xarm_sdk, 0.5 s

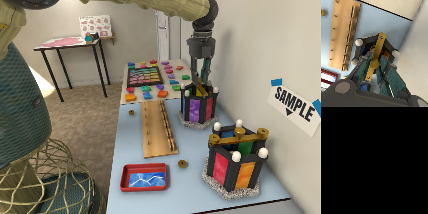R 860 -53 194, 0 -1 -100, 100 3 -1, 23. Camera 650 -689 480, 7 84 -53, 99 -11 -5
arm.set_servo_cartesian([860.5, -53.3, 193.9, -179.7, 0.3, 91.7])
arm.set_gripper_position(174)

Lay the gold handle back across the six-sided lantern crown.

arm.set_servo_cartesian([860.4, -53.3, 179.9, -179.7, 0.3, 91.7])
arm.set_gripper_position(92)
